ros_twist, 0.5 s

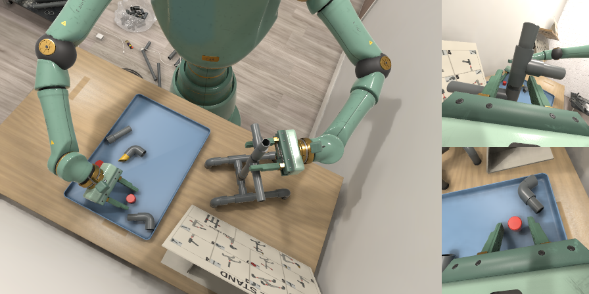R 631 -225 23, 25 66 -71, 94 -35 0, 50. L 556 110 261, 17 -99 0, -99 -17 1, 52. Base. Camera 802 -47 921, -37 11 -92, -3 99 12

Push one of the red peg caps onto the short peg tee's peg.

right_twist: {linear: {x: 0.003, y: 0.004, z: -0.003}, angular: {x: 0.00, y: 0.00, z: 0.00}}
right_gripper: {position: 0.010}
left_twist: {linear: {x: 0.000, y: -0.003, z: -0.001}, angular: {x: 0.00, y: 0.00, z: 0.00}}
left_gripper: {position: 0.012}
cmd_vel: {linear: {x: 0.000, y: 0.000}, angular: {z: 0.000}}
